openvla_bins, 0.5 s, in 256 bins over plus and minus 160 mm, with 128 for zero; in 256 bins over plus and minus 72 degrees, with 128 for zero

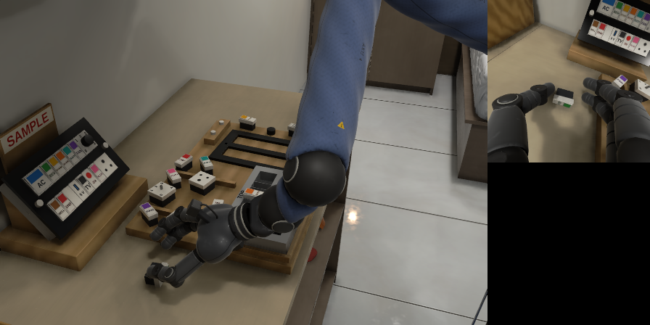R -152 168 919, -81 36 46, 10 -69 72, 50, tips 0 -37 176, 15 35 178, -15 36 178. Base. Camera 697, -1 -84 -54

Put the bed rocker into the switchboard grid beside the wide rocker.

128 132 130 128 129 128 83 128 128 128 128 128 128 128 128 128 128 128 128
